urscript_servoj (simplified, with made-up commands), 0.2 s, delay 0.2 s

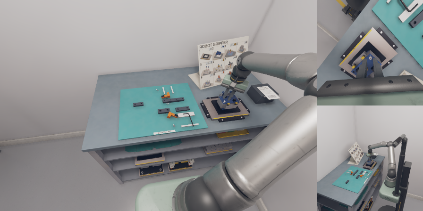R joints 74 40 55 94 -36 64 -148, 475 -318 129, 1 0 -100, 66 75 0, 16. Torso joints 531. Base. Head -9 49. Camera 10 138 660, 65 -10 -75, -15 -99 0
servoj([1.2857, 0.6997, 0.9586, 1.6482, -0.6252, 1.1225, -2.5801])
rq_move(218)
set_torso([0.531])
set_base([0.000, 0.000, 0.0000])
set_head([-0.1520, 0.8501])

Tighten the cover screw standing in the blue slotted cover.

servoj([1.2705, 0.7187, 0.9394, 1.6599, -0.6418, 1.1023, -2.5657])
set_head([-0.1541, 0.8491])
